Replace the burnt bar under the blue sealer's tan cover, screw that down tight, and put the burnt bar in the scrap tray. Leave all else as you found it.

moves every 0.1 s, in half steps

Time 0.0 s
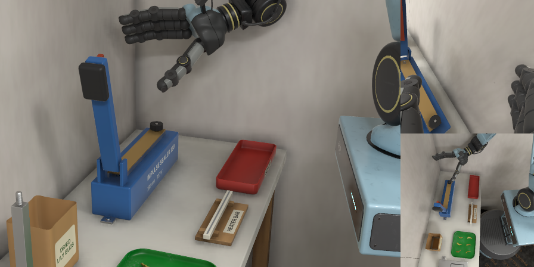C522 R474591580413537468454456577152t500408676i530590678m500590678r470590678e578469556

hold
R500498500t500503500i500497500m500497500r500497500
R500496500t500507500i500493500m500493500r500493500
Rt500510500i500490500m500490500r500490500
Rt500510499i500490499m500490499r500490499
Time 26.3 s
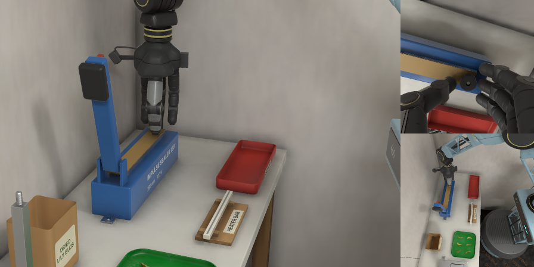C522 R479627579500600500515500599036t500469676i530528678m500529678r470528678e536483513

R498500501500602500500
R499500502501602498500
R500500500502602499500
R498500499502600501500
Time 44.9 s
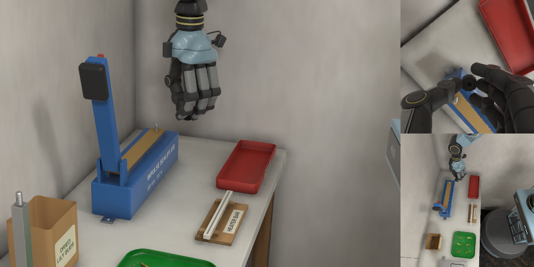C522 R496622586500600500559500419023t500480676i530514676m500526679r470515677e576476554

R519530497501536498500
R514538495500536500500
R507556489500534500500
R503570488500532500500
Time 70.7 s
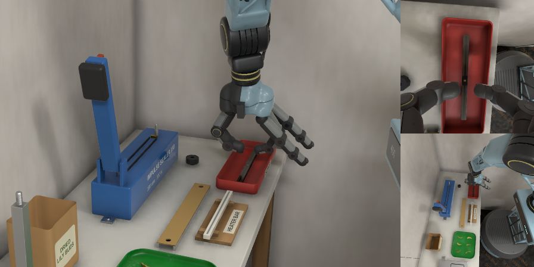C522 R530642574511598517596494471020t500477658i530625657m500520660r470621660e532485490

R492464469498500514500r500504497e547464473
R487470442495498526500e568448479
R482476422492498529500e576444486
R479484416490498528500e582444504
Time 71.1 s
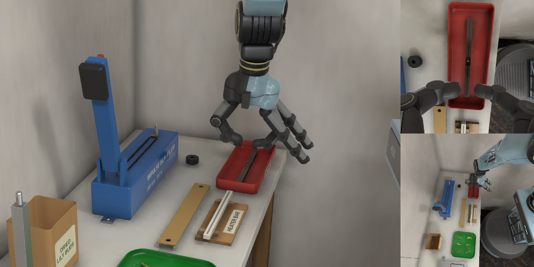C522 R527636564496599514596508472020t500477658i530624657m500520660r470625657e544475485

R475490410489498518500
R474490406488498507500
R469492400488498497500e532486459
R469496400489498493500e527490462
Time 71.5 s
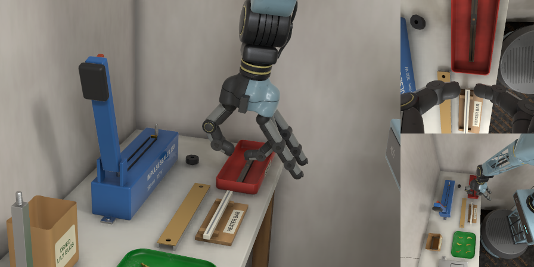C522 R521634544489599507595512472020t500477658i530624657m500520660r470624658e555469480

R470496405491498489500e512502447
R470498411493498488500
R475498425495498488500
R484500446495498488500
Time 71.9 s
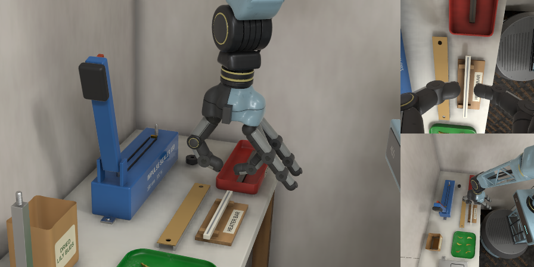C522 R515633525497600502596503473020t500477658i530624657m500520660r470624658e556471467

R491500471496500493500
hold
hold
hold
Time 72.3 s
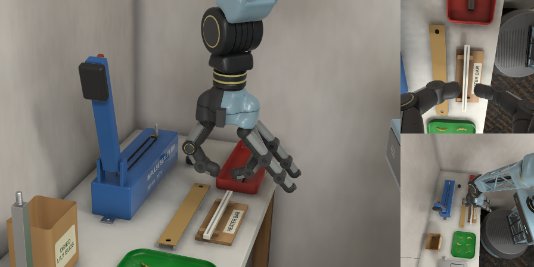C522 R514633522500600500596500473020t500477658i530624657m500520660r470624658e555472464

R494516484t500499500m500501500
R492532469t500498500m500502500
R492548469
R495552480
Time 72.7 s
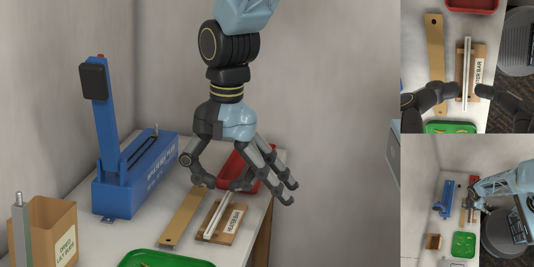C522 R513639517500600500596500473023t500476658i530624657m500522660r470624658e551475462

R498544491
R499530496
R500522500
R500520500
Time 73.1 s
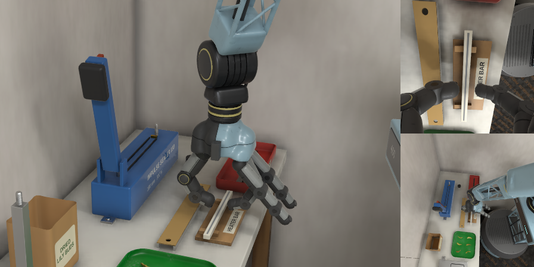C522 R513647516500600500596500473024t500475659i530624657m500522660r470624658e545479464

R500514500
hold
hold
hold
Rt500505500m500496500
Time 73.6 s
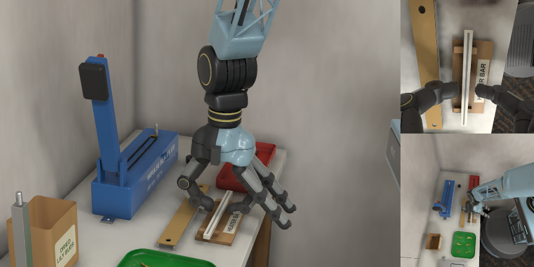C522 R513648516500600500596500473024t500475659i530624657m500522660r470624658e543480465

Rt500506500m500495500
Rm500495500
Rt500504500m500495500
Rt500503500m500495500
